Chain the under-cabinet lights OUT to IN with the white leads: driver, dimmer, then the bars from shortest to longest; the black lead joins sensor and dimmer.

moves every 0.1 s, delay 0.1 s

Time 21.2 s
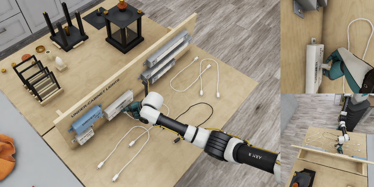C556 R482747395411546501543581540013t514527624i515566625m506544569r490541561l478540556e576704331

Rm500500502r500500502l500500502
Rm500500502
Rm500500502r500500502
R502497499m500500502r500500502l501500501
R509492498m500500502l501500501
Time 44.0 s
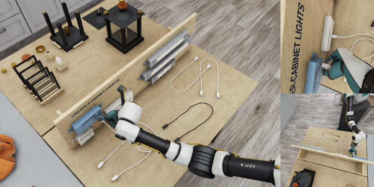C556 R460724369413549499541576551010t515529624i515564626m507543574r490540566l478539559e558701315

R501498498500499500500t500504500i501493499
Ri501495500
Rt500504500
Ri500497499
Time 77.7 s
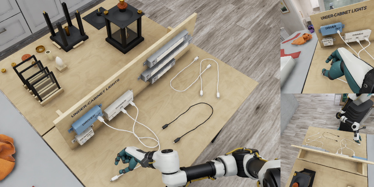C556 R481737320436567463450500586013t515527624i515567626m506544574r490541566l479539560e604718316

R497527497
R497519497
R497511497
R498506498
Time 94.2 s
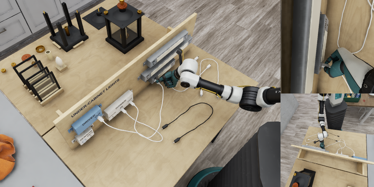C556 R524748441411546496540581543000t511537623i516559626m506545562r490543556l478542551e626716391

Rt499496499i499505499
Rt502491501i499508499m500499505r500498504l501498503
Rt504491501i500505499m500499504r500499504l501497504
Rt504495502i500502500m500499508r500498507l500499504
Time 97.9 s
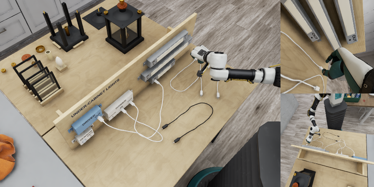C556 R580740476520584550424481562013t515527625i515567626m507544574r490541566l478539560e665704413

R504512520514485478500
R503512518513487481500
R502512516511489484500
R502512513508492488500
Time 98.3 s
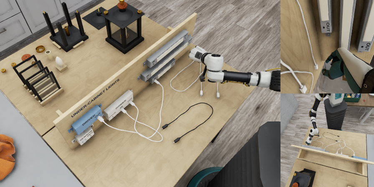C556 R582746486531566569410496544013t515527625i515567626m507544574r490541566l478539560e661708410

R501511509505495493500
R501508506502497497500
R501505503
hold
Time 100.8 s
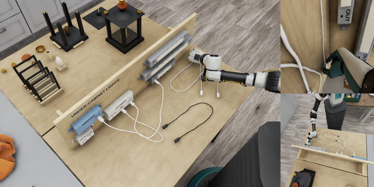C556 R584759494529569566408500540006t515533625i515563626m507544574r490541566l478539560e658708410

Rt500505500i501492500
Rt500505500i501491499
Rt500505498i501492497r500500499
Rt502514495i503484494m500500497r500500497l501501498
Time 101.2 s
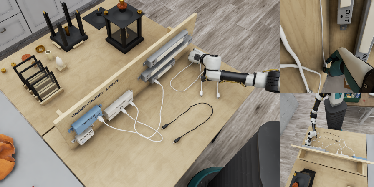C556 R584759494529569566408500540002t515534625i515559627m507544574r490541566l478539560e658708410

Rt503523491i504477490
Rt503524490i504477490m500500497r500500497l501500497
Ri502476489m500500497r500500497l501500497
Rt506522491i499477489m500500497r500500497
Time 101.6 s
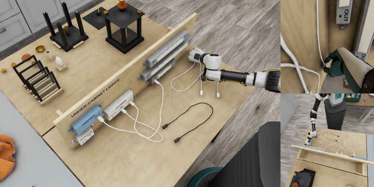C556 R584758494529569567408500540000t511538623i520557626m507544570r490540563l479539557e658708410

Rt509521491i500476489m500500497r500500497l500500498
Rt510522492m500500497r500500497l500500498
Rt511523491i503478490m500500497l500500498
Rm500500497r500501497l500501498
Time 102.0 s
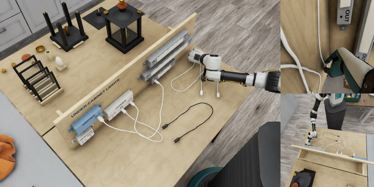C556 R584759494529569566408500540000t513535624i516557625m507544566r490540559l479539554e658708410

hold
Ri504479491m500501497l500501498
R500498499r499501499
R499490496
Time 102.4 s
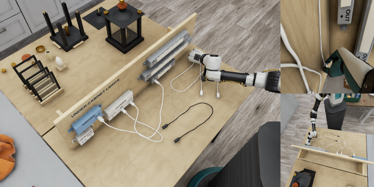C556 R584759494529569566408500540001t516535624i516557626m507545563r490541557l479541552e658708410

R497481492
R495473487496496496500t503519493i502484494r500501499l500501499
R494472481491491491500t502513496i500490497
R492475476487486489500t503514495i501489496r500501499
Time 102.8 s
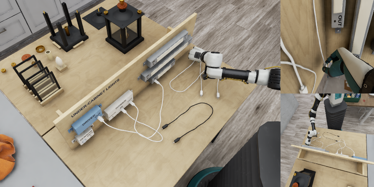C556 R582750489529571564406508534001t517535624i516558626m507545563r490542556l478542551e661704414

R491480474485482489500t503516495i502486495
R490485474485478491500t502518494i503483494
R490489474486475495500t501520493i503481493
R489491476487473499500t502522491i504479491
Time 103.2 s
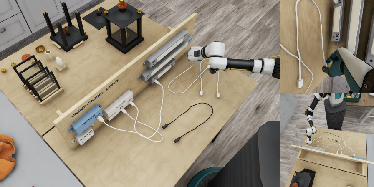C556 R578744478520580556403524501001t518536624i516558626m507545563r490543556l478542550e666693423

R489494478489473502500t502523491i505476490
R488496479491472506500
R488497481493472509500
R488498484495474512500t502523490
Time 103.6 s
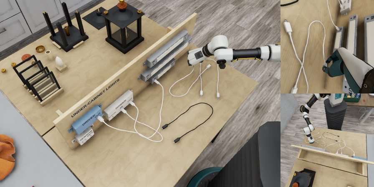C556 R572743469494587548410516460000t517536624i516558626m507545563r490543556l478542550e670678431

R488500486496477514500
R487502489498480515500
R487502492500483515500
R487503493501484516500t501520493i504479492
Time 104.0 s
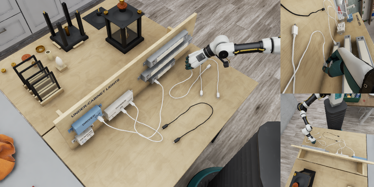C556 R566744464463584539425497434000t517536624i516558626m507545563r490543556l478542550e669674433

R485504495502486516500t500517494i503482493
R483505497503487517500t500514495i503484494
R482505500503490514500t501511496i501488496
R483503504502494510500
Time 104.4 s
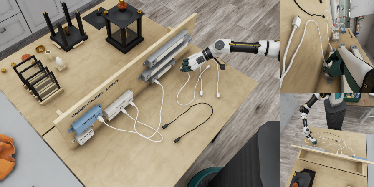C556 R559747463438571533440485422001t516535624i516558626m507545563r490543556l478542550e664683429

R487502504501497505500i502489496
R492501503
R497500501
R499498500
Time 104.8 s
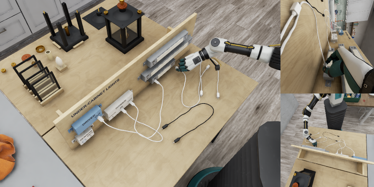C556 R554748465434568532443483420001t516535624i516558626m507545563r490543556l478542550e659688427

hold
hold
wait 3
R498498501503498503500
R497499504505497506500
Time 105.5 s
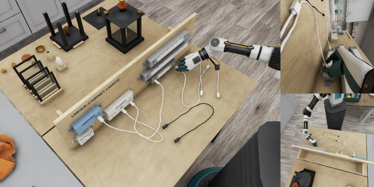C556 R554747465433567532444483419001t516535624i516558626m507545563r490543556l478542550e659689427

R495499504
R495498504501499502500
R495498504
R496499503
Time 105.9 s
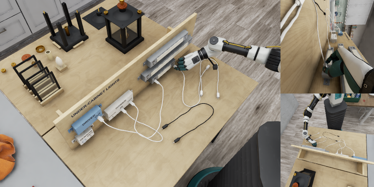C556 R552748468429563533446483417001t516535624i516558626m507545563r490543556l478542550e655690426

R497498503t501513496i501487496
Rt501515496i502485495
Rt501517494i503482493
Rt501518494i504479492
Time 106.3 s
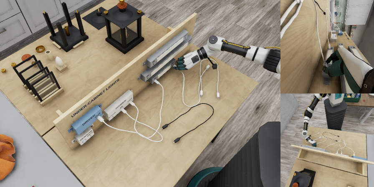C556 R552748468429563532447483417000t517537624i516559626m507545563r490543556l478542550e654691426

Rt501520492i504477490
Rt501522491i503475489
hold
hold
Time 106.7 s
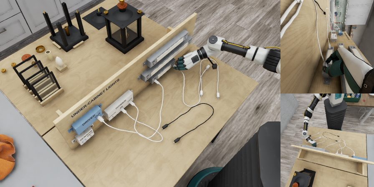C556 R552748468429563532446483417000t517537624i517558626m507545563r490543556l478542550e654691426

hold
R496497501t502526489i504472487
R494496502t503533483i505465481
R494496503t503534482i506464480
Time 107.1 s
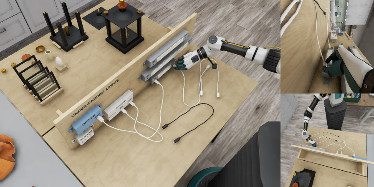C556 R551747468429563532447482417000t517537624i516558626m507545563r490543556l478542550e653691426

R493497505
R493498506
R492498506501501500500t500532483
R494499505
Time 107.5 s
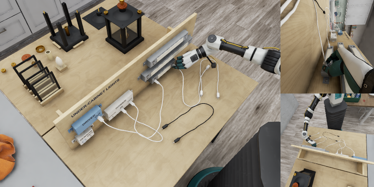C556 R550747469430563532447483417000t519538624i516559626m507545563r490543556l478542550e650691426

hold
hold
R498498501
R501499498t499525489i505471486
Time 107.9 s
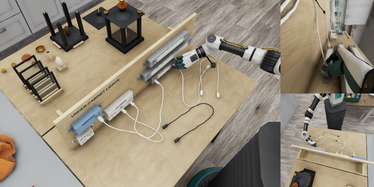C556 R550747469430563532447483417000t519538624i516559626m507545563r490543556l478542550e651691426

R501499498t500509497i502489497
Rt501499500i500501500
Rt501497500i500503500
Rt501496499i499505499
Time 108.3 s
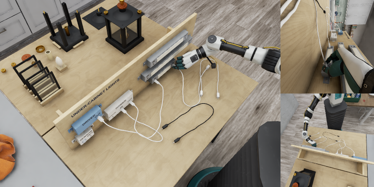C556 R550747469430563533446483417002t518536624i516561626m507545563r490543556l478542550e652691426

Rt499491500i499507499m500499505r500498504l500499503
Rt497492500m500499504r500499504
Rt497495501i499502500m500499508r500498507l501498506
Rl501499503
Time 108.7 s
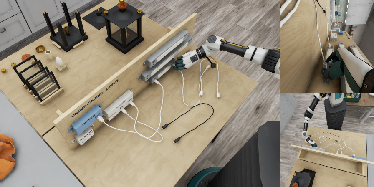C556 R550747469430563533446483418013t516527624i515568626m507544568r490541560l478540554e652691426

Rm500501504r500500504
Rt499500500m500500502r500500502l500500502
Rm499500502r500500502l500500503
Rr500500502l500500502
R502497498m500500502l500500502
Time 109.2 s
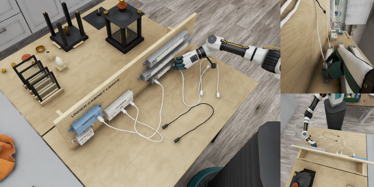C556 R550747469430563533446483418013t515527624i515567626m506543572r490540565l478540558e652691426

R508491496r500500501
R516484493500500499500
R522480492498501491500
R525480492495502483500
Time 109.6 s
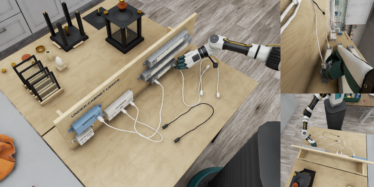C556 R555744468431565533445484418013t515527624i515567626m507543574r490540566l478540559e661683430

R524482493494505477500
R523486494495508473500
R521489495496511472500
R519492497498515473500
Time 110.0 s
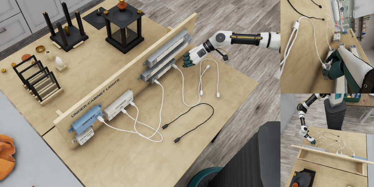C556 R566738465460586532436499423013t515527624i515567626m507543574r490540566l478540559e666669435

R518495498501519475500
R517497499504522477500
R517498500508524479500
R516499501511527482500
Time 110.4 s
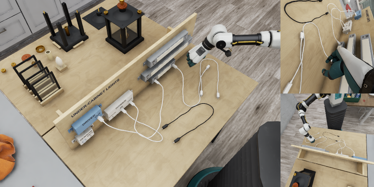C556 R576737466507591541420530448013t515527624i515567626m507543574r490540566l478540559e665674434

R515501502514528487500
R515503502516528491500
R515504502518528496500
R514506502520528500500
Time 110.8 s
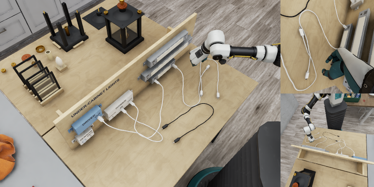C556 R583738467535580549413547486013t515527624i515567626m507543574r490540566l478540559e662691425

R514507503521526503500
R514508503522524507500
R515510504522522511500
R514511504522520513500
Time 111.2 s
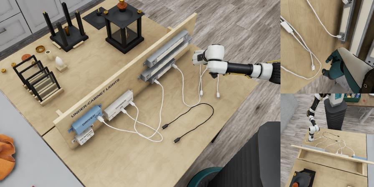C556 R590740469549568555413537532013t515527624i515567626m507543574r490540566l478540559e663705413

R513512504521517514500
R511513504519513514500
R509512504514508511500
R507512503509505507500
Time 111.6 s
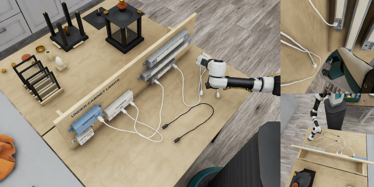C556 R595746472550562561419507558013t515527624i515567626m507543574r490540566l478540559e667712404

R504509502
R502506501
R500503501
R500501500
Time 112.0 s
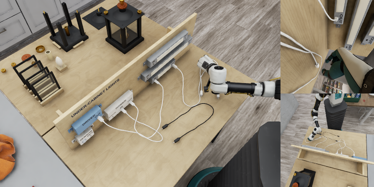C556 R597749473549560563421501561013t515527624i515567626m507543574r490540566l478540559e667713402

hold
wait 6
R499499499
hold
hold
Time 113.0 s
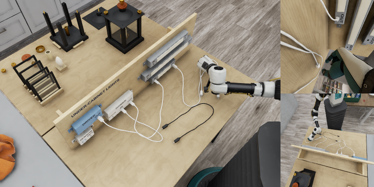C556 R596750473549560563421501561013t515527624i515567626m507543574r490540566l478540559e667713402

R499498499
hold
R499499500500500501500
R501503501499500502500
R503507504497500503500
R504510505494500505500
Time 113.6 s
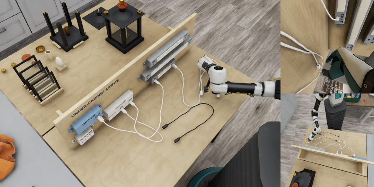C556 R597752474547563562421500561013t515527624i515567626m507543574r490540566l478540559e668712403

R505511506493499506500
R504511505
R504510504
R502508502
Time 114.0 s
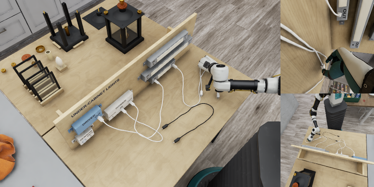C556 R599757476543569558420500560013t515527624i515567626m507543574r490540566l478540559e671710405

R501504501
hold
hold
Rt500505500i500494500
hold
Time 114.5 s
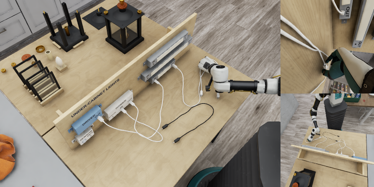C556 R599759477543569558420499560013t515527624i515567626m507543574r490540566l478540559e670710405

Rt500505500i501493500
Rt500504500i501493500
Rt500504500i501493500
Rt500504500i501493499
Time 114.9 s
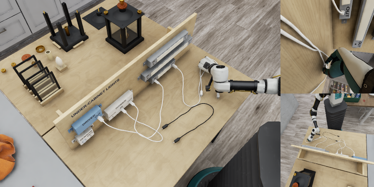C556 R599759477543569558420499560003t515533625i516559627m507543574r490540566l478540559e670710405

Rt501504499i501493498
Rt501512496i502486495m500500498r500500497l501500498
Rt502514495i503485494m500500497
Rt501511497i502489496m500500497r500500497l501500497
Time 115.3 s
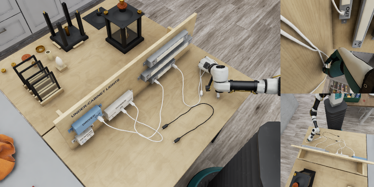C556 R599759477543569558420499560001t515534624i516557626m507543573r490540565l479540558e670710405

Rt501510497m500500497r500500497
Rt501512496i502487495m500500497r500500497l501500498
Rt501510497i501489496m500500497r500500497l500500498
R499498499m500500497r500500497l500500498
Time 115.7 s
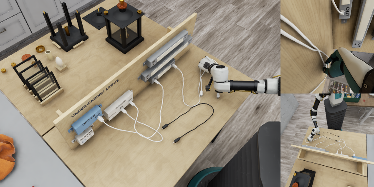C556 R599759477543569558420499560001t515534624i516556626m507544569r490540561l479540556e670710405

R497490496i502490496m500500497l500500498
R493480493499500500500m500500497r500501497l500501498
R488471487496496500500
R482467481492491500500m500500497l500501498
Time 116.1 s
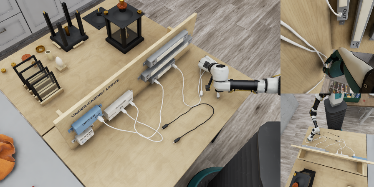C556 R597754475543570557420500560002t515534624i516557626m507544566r490541558l479540553e671708407

R478467476490486500500
R474468473489483500500t502511496i502489496m500501498r499501499l500501499
R473471471489481501500t502514495i502486495
R472473471490480502500t502516495i502484494r500501499
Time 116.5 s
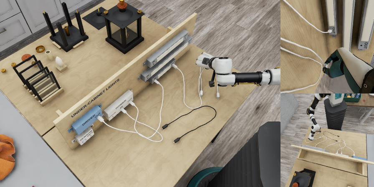C556 R587741465530578555409507541002t515534624i517557626m507544563r490542557l478541551e674698417

R471475472492480504500t502518494i502482493r500501499
R471476472493479505500t503520493i504480492
R471477472494479506500t503522492i504478490
R470477473495478508500i502477490r500501500
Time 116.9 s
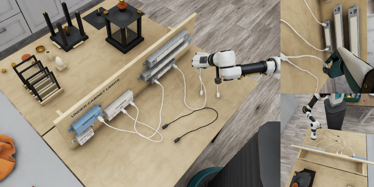C556 R575731453510585552401505511000t515535624i522556626m507545563r490543556l478542551e674685426

R469479475496478509500t506520492i497478489
R468480476498478510500
R466480477499479512500
R466481477500480513500t507522492i504479491
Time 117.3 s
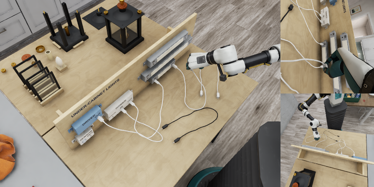C556 R561723443482586547403492479001t514534624i516556625m507545563r490543556l478542551e672679430

R466482479501480514500
R464483481502481515500
R463484484503482515500
R462485487504483516500
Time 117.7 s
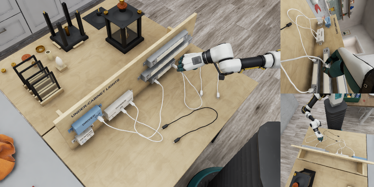C556 R546715434453579539416474453001t517534624i516556626m507545563r490543556l478542551e665693423

R464487491504485515500
R467491496504488513500
R472494500503492510500
R478496503502496506500t502519493i504481492
